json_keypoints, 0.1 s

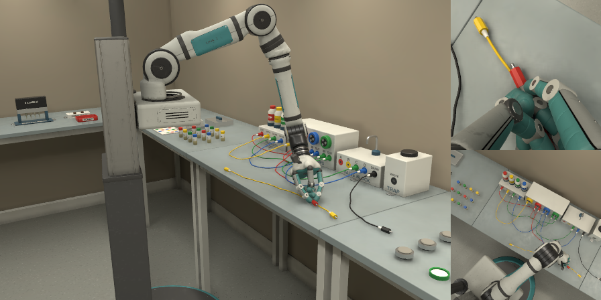R 504 -226 14, -4 -64 -77, 6 77 -64, 19, tips 0 30 93, 9 -3 147, -4 -9 131, 7 -12 112, -10 -3 147. Base. Camera -125 -1477 578, 25 93 -27, 96 -27 -3
{"arm": {"points": [509.5, -149.2, 106.1, 503.3, -241.1, 26.7, 505.5, -211.0, 1.5], "thumb": [0.0, 29.8, 92.8], "index": [9.0, -2.6, 147.5], "middle": [-3.9, -8.6, 131.0], "ring": [6.9, -11.8, 112.1], "little": [-9.6, -2.6, 147.3]}, "base": [0.0, 0.0, 0.000]}

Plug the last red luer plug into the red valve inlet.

{"arm": {"points": [509.6, -148.7, 106.2, 503.3, -242.1, 28.0, 505.7, -208.8, 0.1], "thumb": [0.0, 27.5, 99.7], "index": [2.2, -0.9, 143.6], "middle": [-7.5, -11.5, 126.5], "ring": [10.7, -13.9, 105.1], "little": [-1.6, -2.5, 143.3]}, "base": [0.1, 0.0, 0.000]}
